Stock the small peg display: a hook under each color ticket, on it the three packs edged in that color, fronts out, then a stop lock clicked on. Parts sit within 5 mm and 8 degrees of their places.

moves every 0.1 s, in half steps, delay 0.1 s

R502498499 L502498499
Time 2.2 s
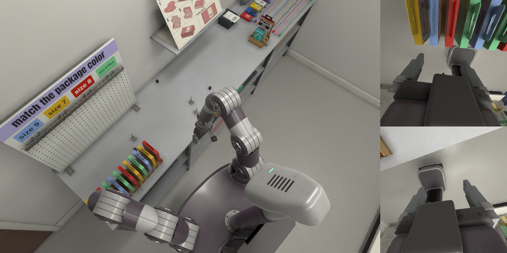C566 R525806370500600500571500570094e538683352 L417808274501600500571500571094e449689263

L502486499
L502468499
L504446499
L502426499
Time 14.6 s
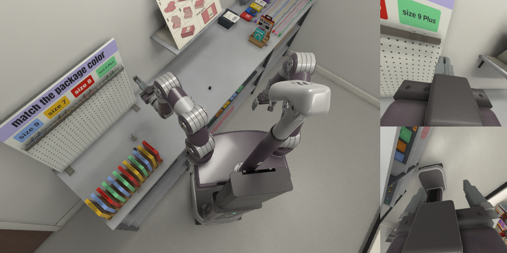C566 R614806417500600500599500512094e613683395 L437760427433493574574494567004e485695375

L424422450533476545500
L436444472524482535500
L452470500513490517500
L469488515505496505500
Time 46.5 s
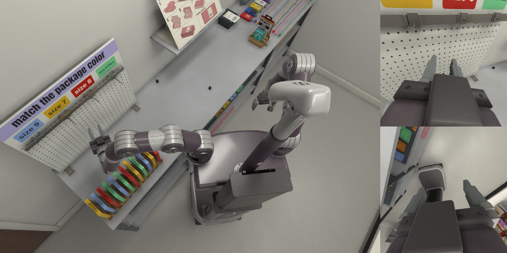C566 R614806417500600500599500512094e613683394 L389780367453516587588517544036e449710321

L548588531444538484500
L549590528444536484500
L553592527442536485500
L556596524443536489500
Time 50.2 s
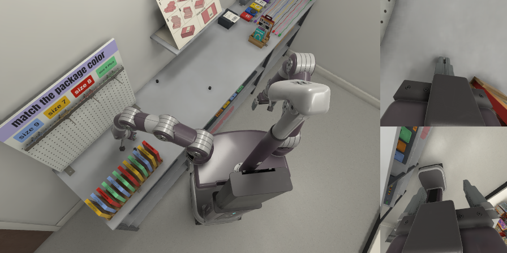C566 R613806417500600500599500512094e613683395 L420848386511594532595500469004e444732358

L477400469510484491500
L461394471519468485500
L449398472527454478500
L441406474532444475500
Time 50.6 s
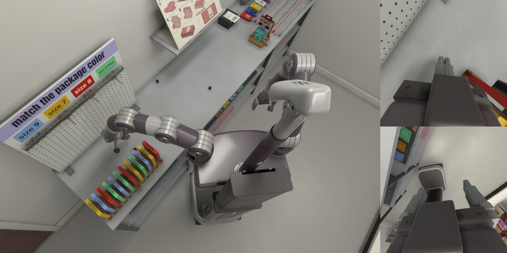C566 R614806417500600500599500512094e613683395 L414827380511589544599495487004e445718349

L439412475535442476500
L441416474537442475500
L445420472541442474500
L445422467541442474500
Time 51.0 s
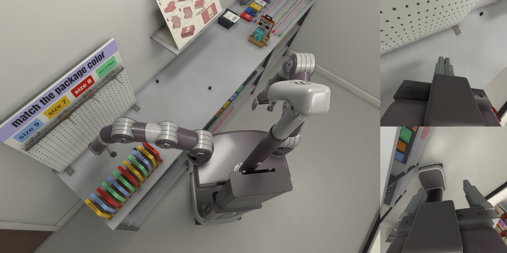C566 R614806417500600500599500512094e613683395 L400809375501573568593475526004e444713336

L446424463543442474500
L447426458543444474500
L449428456543446476500
L448430454545446475500
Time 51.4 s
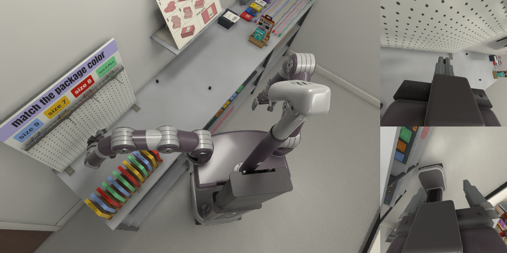C566 R614806417500600500599500512094e613683395 L388793367480551584569447549004e445711325

L450432452547446475500
L451432449547448475500
L450434445547450475500
L449436443548450477500
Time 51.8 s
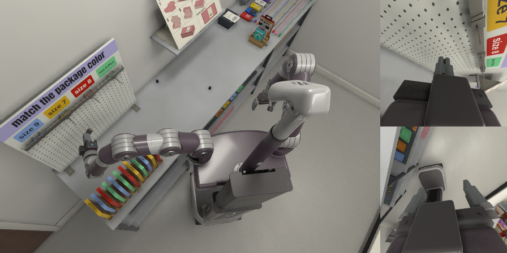C566 R614806417500600500599500512094e613683395 L377779356453528584536419547004e447709317

L449436443548448477500
L449434443550450476500
L449436441550450478500
L446438440551450480500
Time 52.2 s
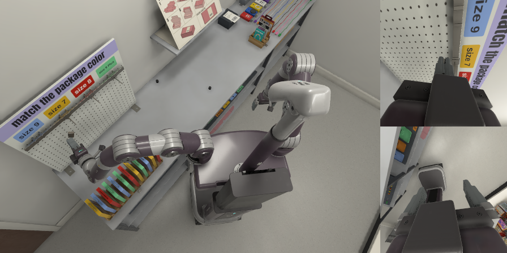C566 R614806417500600500599500512094e613683395 L365765343427511568505402521004e450705315

L445442442551452480500
L442446454547456481500
L442454470541462485500
L451472495527476491500
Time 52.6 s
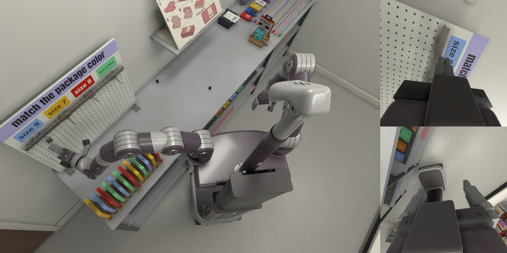C566 R614806417500600500599500512094e613683395 L353754332409503541490402484004e451701317

L462488514509490495500
L476496519502496499500
L489498513
L498496507
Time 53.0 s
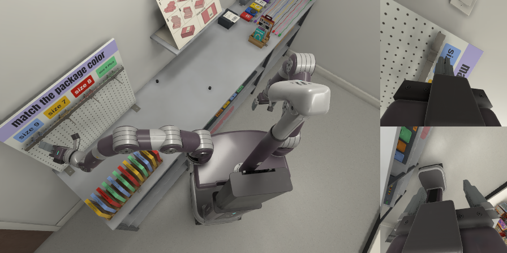C566 R614806417500600500599500512094e613683395 L345752333406502534489404475004e450702322

hold
hold
hold
hold
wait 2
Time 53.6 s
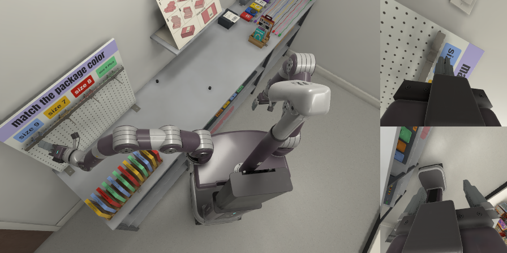C566 R614806417500600500599500512094e613683395 L344751334406502534489404475004e449702322

L497504503
L491512506502500499500
L491514506
L495510504
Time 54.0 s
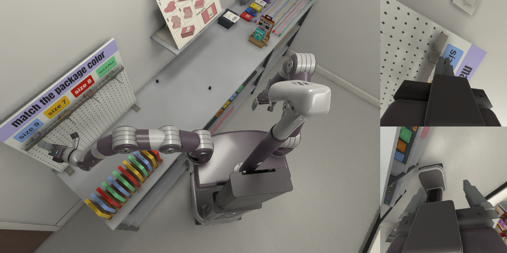C566 R614806417500600500599500512094e613683395 L343753335406502534488404474004e448704323

L499506502
L499502502
L495502505
L494502508498500499500
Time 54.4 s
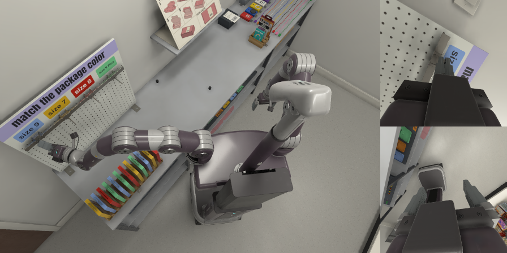C566 R614806417500600500599500512094e613683395 L342754336406502534489404474004e447706323

L495502505494500491500
L499498502488500487500
L501500502489500489500
L502504501494500491500
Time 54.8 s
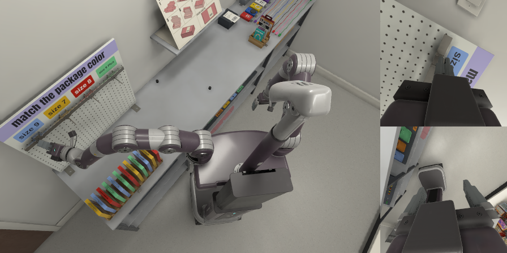C566 R614806417500600500599500512094e613683394 L341755336406510533482404480004e448705324

L502510501
L502516499
L502518499501502504500
L504516499503500503500
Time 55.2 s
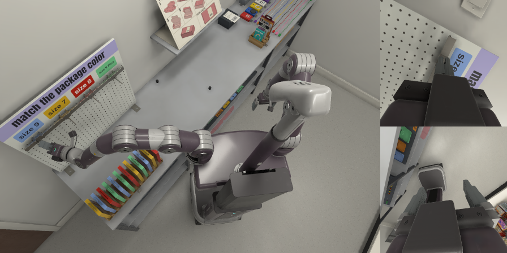C566 R614806417500600500599500512094e613683395 L341759336407513533480404481004e448705324

hold
L504502499500500500500
hold
hold
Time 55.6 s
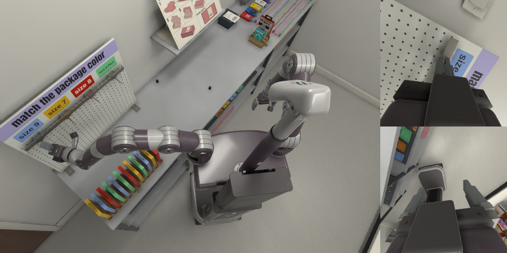C566 R614806417500600500599500512094e613683395 L341760336406510534482404480004e447707324

L502502499499500498532
hold
hold
hold
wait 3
